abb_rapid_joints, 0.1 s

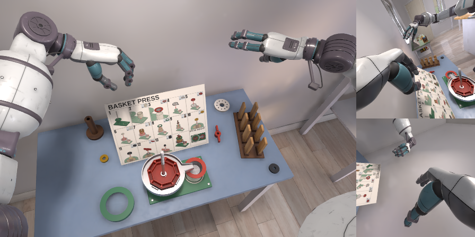R joints 84 83 -42 127 76 -27 -14, 685 -294 488, 76 10 -64, 34 77 53, 119, tips 21 -14 152, 30 130 154, 6 130 154. L joints 128 40 -89 71 143 -83 -63, 776 137 458, -13 -22 -97, 12 96 -23, 25, tips 21 -35 153, 30 -80 154, 6 -80 154. Torso joints 444. Base. Camera 248 231 1018, 48 -28 -83, -48 -88 3
T_ROB_R: MoveAbsJ [84.3,83.3,-42.1,127.1,75.8,-27.1,-14.0], vmax, fine, tool0;
T_ROB_R: g_MoveTo 119.0;
T_ROB_R: Set_thumb [21.4,-13.6,151.9];
T_ROB_R: Set_index [29.9,129.6,153.6];
T_ROB_R: Set_middle [5.8,130.3,154.5];
T_ROB_L: MoveAbsJ [127.9,39.9,-89.2,71.2,143.4,-82.7,-62.7], vmax, fine, tool0;
T_ROB_L: g_MoveTo 24.7;
T_ROB_L: Set_thumb [21.5,-35.2,152.8];
T_ROB_L: Set_index [30.0,-80.2,154.4];
T_ROB_L: Set_middle [6.2,-80.4,154.1];
Set_torso [443.6];
Set_base [0.0,0.0,0.0];

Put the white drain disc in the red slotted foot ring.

T_ROB_R: MoveAbsJ [84.6,83.0,-42.0,125.7,84.9,-37.0,-8.1], vmax, fine, tool0;
T_ROB_R: Set_thumb [21.2,-13.5,151.9];
T_ROB_R: Set_index [30.0,129.5,153.6];
T_ROB_R: Set_middle [5.7,130.2,154.5];
T_ROB_L: g_MoveTo 24.2;
T_ROB_L: Set_thumb [21.4,-35.3,152.8];
T_ROB_L: Set_index [30.0,-80.3,154.4];
T_ROB_L: Set_middle [6.5,-80.3,154.3];
Set_base [0.0,0.1,0.0];
